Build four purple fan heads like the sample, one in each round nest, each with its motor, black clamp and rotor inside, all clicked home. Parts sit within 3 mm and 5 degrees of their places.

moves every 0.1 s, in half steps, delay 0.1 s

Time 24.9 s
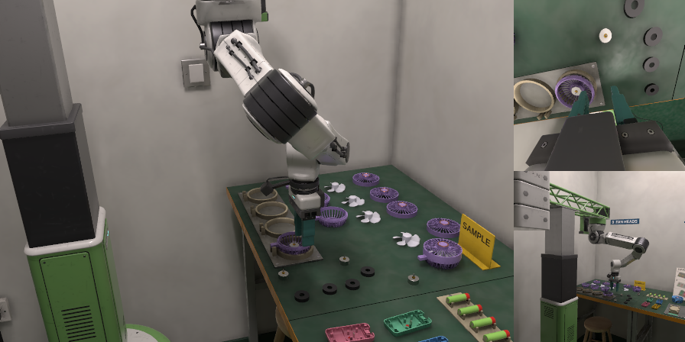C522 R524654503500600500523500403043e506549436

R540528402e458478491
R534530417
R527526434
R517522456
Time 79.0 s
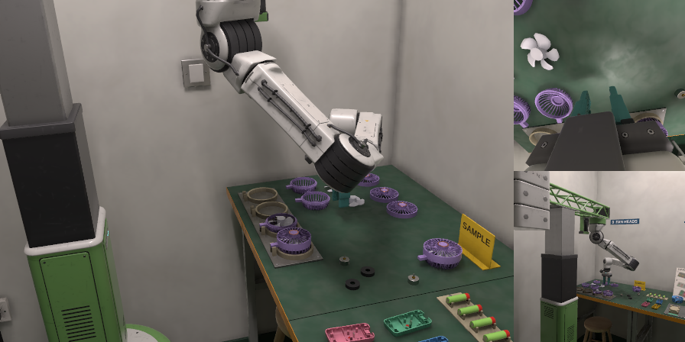C522 R559656558499600500523500403037e542592477

R613510529e543490547
R613512529e543488551
R613514529e544486555
R608514528e543486558
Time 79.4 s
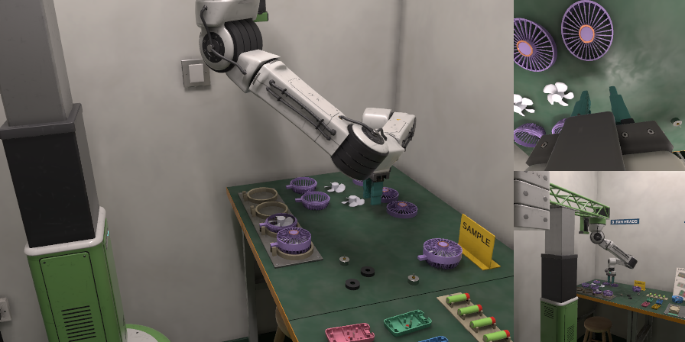C522 R582658564499600500523500403037e552589488

R596514524e536486553
R576514519e526490546
R553512513
R534510506
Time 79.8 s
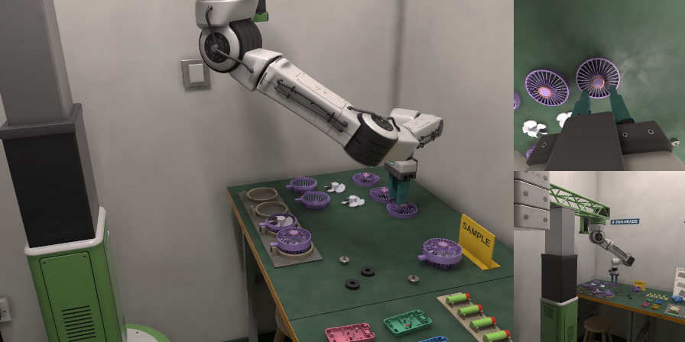C522 R598660568499600500523500403037e557587496

R515506503
R504502501
hold
hold
R500508500
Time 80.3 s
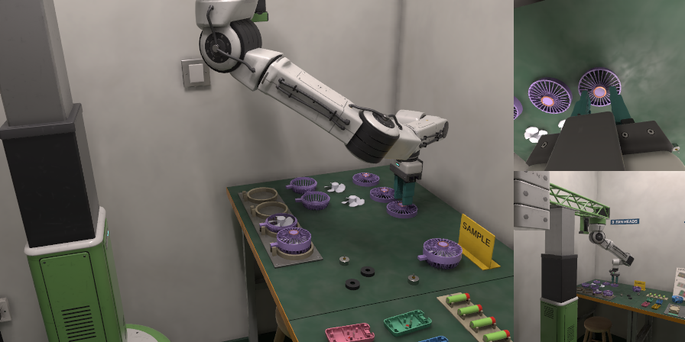C522 R601662569500600500523500403037e559587499

R498516500
R498520500
R500516500500502500474
R500510500
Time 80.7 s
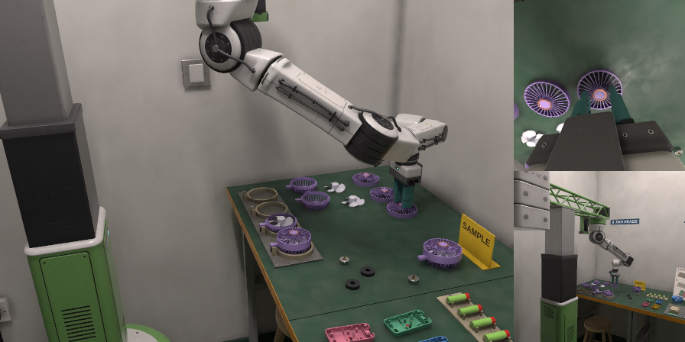C522 R601665569500600500523500403037e558588500

hold
hold
R500500500
hold
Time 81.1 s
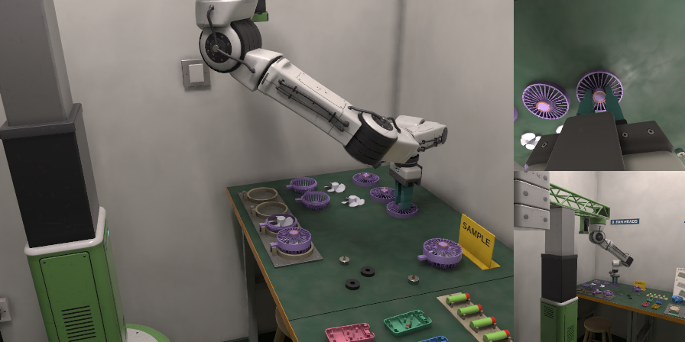C522 R601666569500600500522500403023e558588501

hold
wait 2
R491484495
R477468494
R455460488
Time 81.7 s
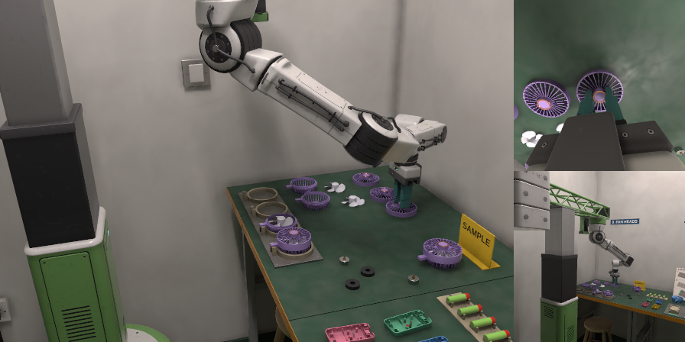C522 R600664569500600500522500403023e558588500

R432464483e478504453
R411466477e468510445
R396470474e464510443
R390474473e460510446
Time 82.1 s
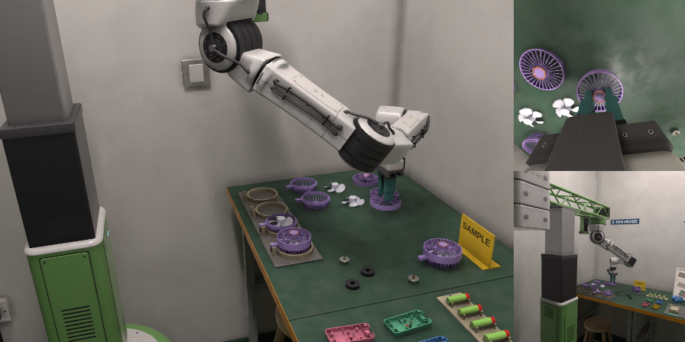C522 R584656565501600500522500403023e554588490

R387480471e459512450
R387484471e457512453
R387486471e458512457
R387488471e459510461
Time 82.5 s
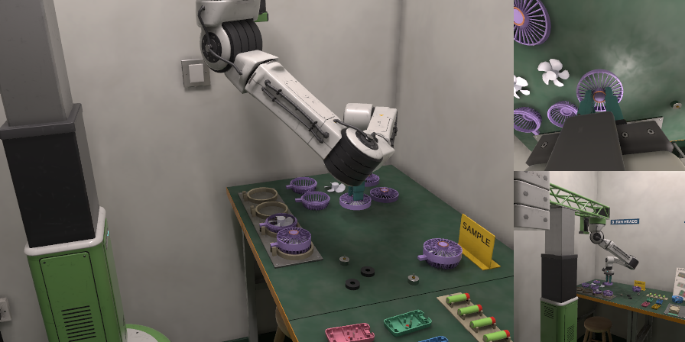C522 R558652558501600500522500403023e543591476

R387492471e457510465
R387494471e458508467
R387496471e458508469
R387500469e461506472
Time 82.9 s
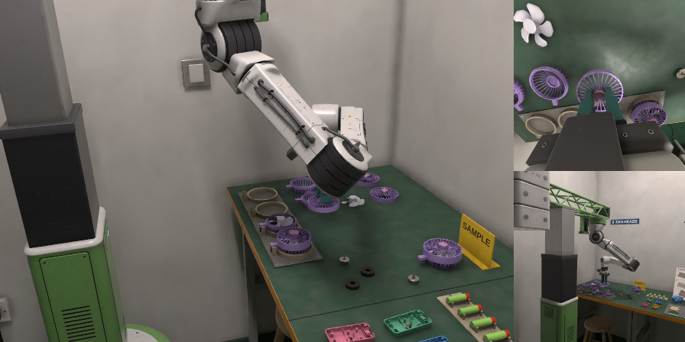C522 R535650552501600500522500403023e534593469

R389502471e463506476
R404504474e468504481
R424508481e476506488
R449512487e483504493
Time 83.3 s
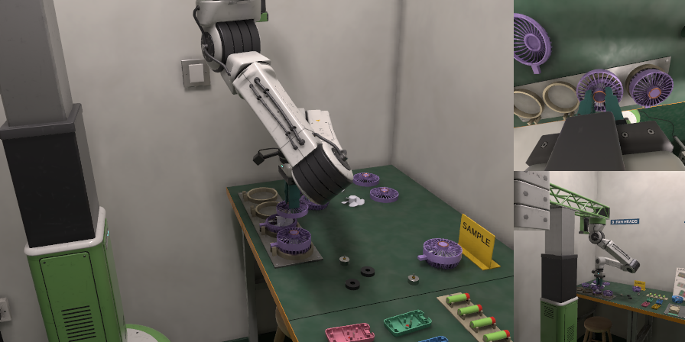C522 R515651547500600500522500403023e527594465

R468512491e489502496
R485508497e494502499
hold
R500500500
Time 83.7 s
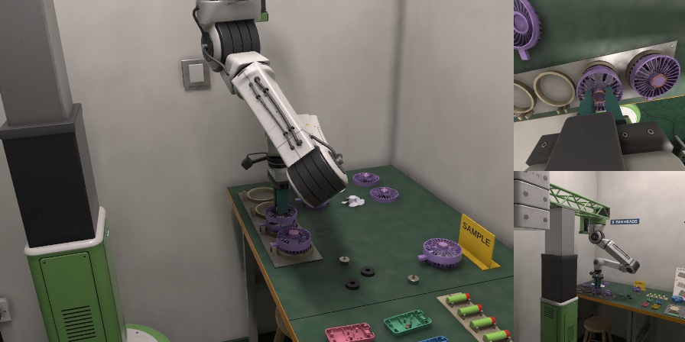C522 R510653546500600500522500403023e525594464

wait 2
R502508500
R502516500
R500518498
R498516500
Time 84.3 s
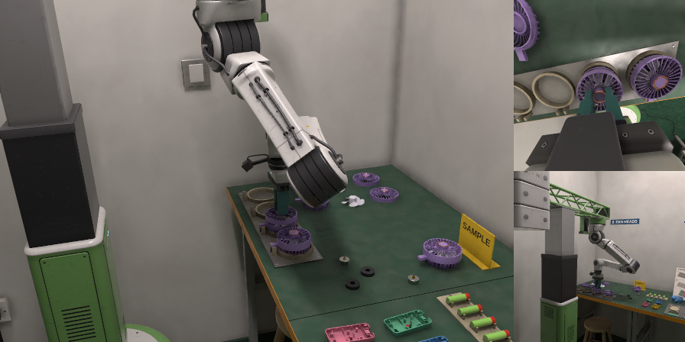C522 R511655546500600500522500403023e525594464

R500516500
R500516500e494504501
R500520500e492504499
R500526500e494506501
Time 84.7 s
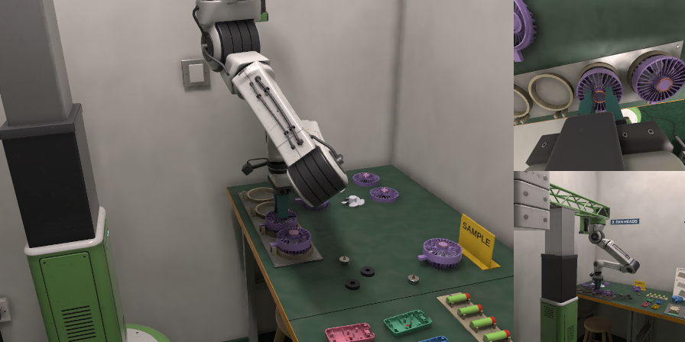C522 R510657546500600500522500403023e525594464

R500526500e496504503
Re496504501
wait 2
R500514500
R500502500500500500511
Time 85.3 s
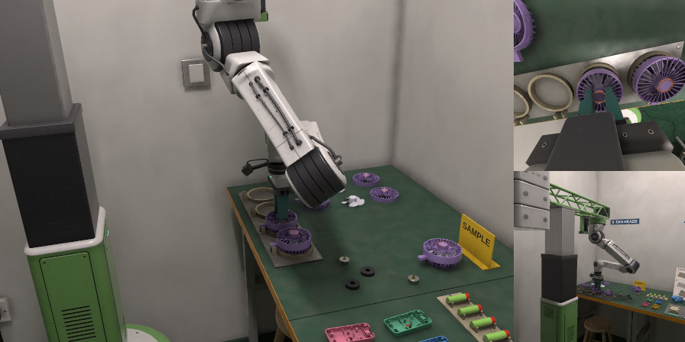C522 R510657546500600500523500403023e525594464

R500500500
R500500500
hold
hold
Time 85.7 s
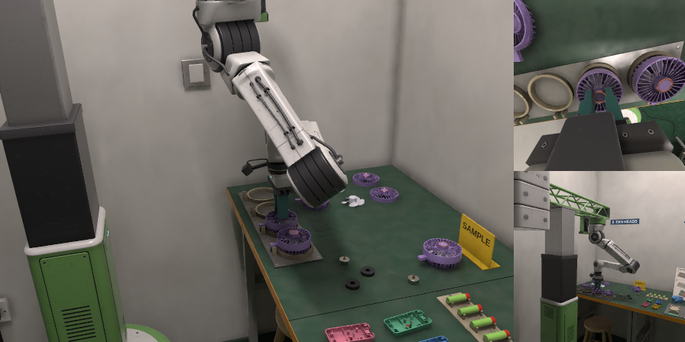C522 R510657546500600500523500403028e525594464

R500498500
hold
hold
hold
R502484502e498502502
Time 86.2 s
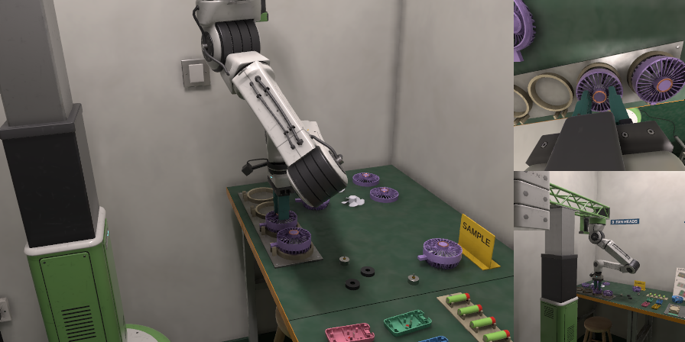C522 R511657546500600500523500403034e525594464

R509472507500500500540e507502507
R528472521500502500540e537498524
R545482539500506500540e550502542
R555494559498510500540e547520561
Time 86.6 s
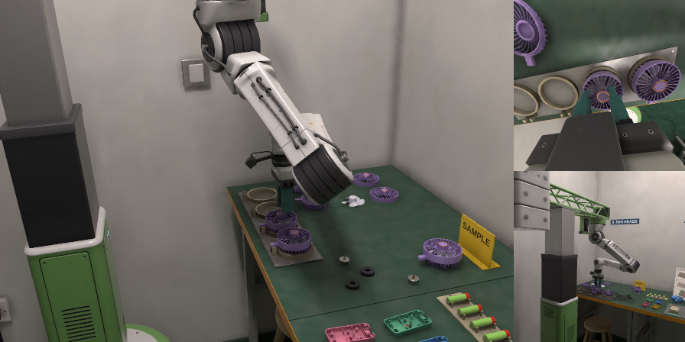C522 R515652549500600500522500402039e528594466

R555502574500512500540e556518576
R553508582500512500540e553520582
R549512585500510500532e541524582
R549518585500510500500e545512583
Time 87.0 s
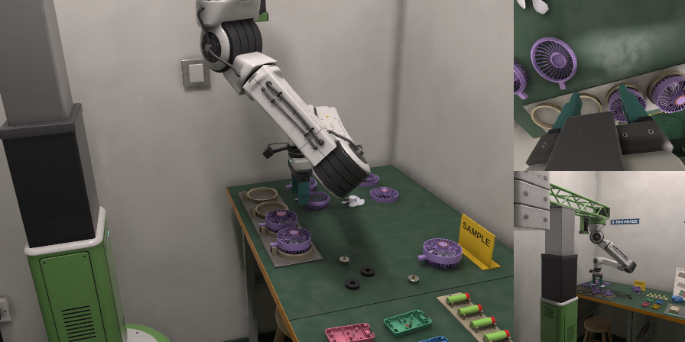C522 R527653566500600499513499401080e541599485

R549520581502510498500e542504578
R545518569502510498500e525508563
R536518555502508500500e510512547
R527516536502506500500e503510530
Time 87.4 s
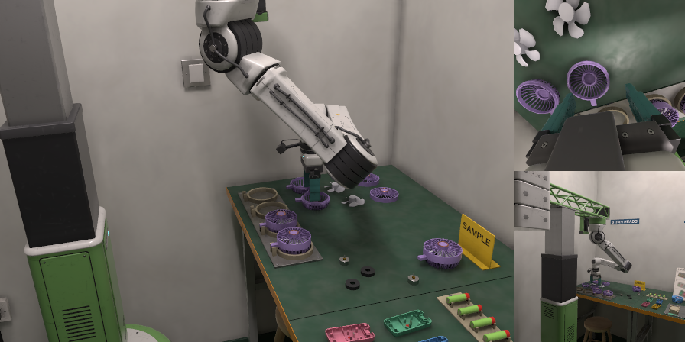C522 R536657581500600499506499400094e547601499

R518514521
hold
R503502504
hold
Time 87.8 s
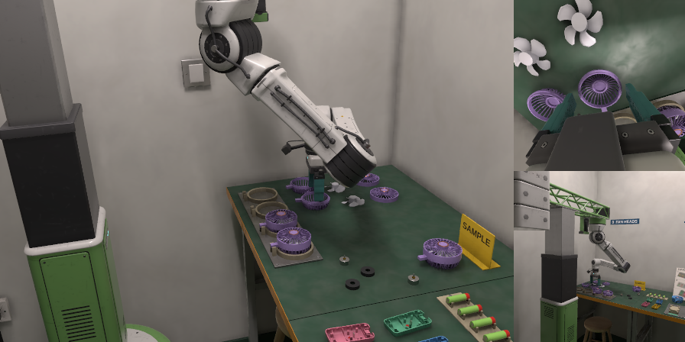C522 R539659584500600500504500400094e548601501

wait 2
R498512498
R498522498
R498526498
R500522500500498500500
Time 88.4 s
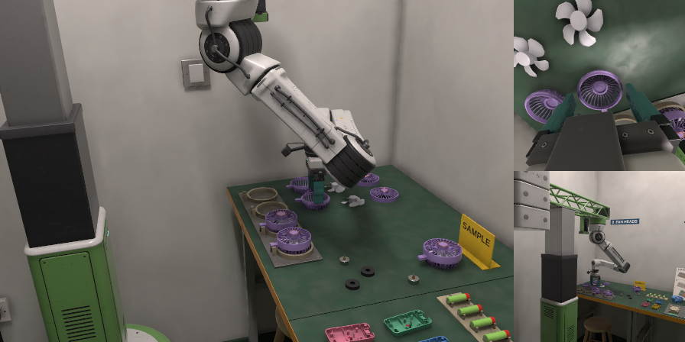C522 R538662584500600500504500400094e547602501

R500514500
R500508500
hold
hold
